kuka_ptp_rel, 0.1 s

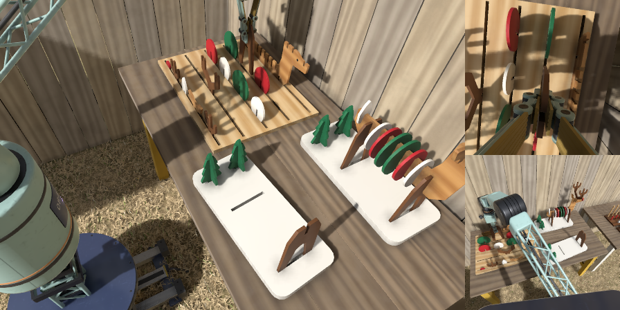R joints -20 55 66 0 58 -69, 953 343 179, 0 0 -100, 100 -2 0, 7. Torso joints 128. Base. Camera 336 -698 875, 31 57 -76, 89 -46 1

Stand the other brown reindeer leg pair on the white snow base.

GRIP(0.0)
